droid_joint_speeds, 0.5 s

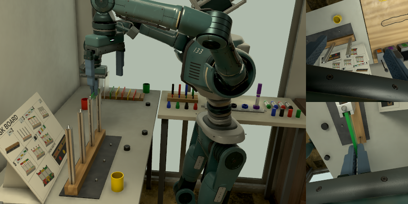R joints 111 22 -116 81 -67 76 -23, 526 -115 271, 0 0 -100, 96 -28 0, 4. L joints 142 41 -133 68 -54 101 151, 496 355 490, 0 0 -100, 70 71 0, 110. Torso joints 490. Base. Camera 538 1233 763, -19 -91 -37, -98 19 3

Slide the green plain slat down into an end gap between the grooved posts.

[-0.22, -0.07, -0.20, -0.03, -0.10, -0.32, 0.48, 0.82, 0.00, 0.00, 0.00, 0.00, 0.00, 0.00, 0.00, 0.00, -0.001, 0.000, 0.000, 0.000]
